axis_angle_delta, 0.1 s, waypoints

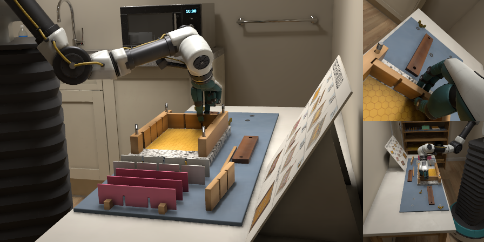R 533 -180 68, 0 4 -100, 49 87 3, 16, tips 15 32 124, 24 63 125, 6 63 125, -11 42 56, -22 42 51. Base. Camera 165 -1451 387, 23 94 -24, 97 -24 -4

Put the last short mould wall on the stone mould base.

position: 0.0 0.0 0.0; rotation: -0.87 0.31 -0.39 0.6; gripper: 1.7; thumb: 0.0 -0.2 0.0; index: 0.0 0.0 0.0; middle: 0.0 0.1 0.0; ring: 0.0 0.0 0.3; little: 0.1 -0.1 0.1
base: 0.0 0.0 0.0
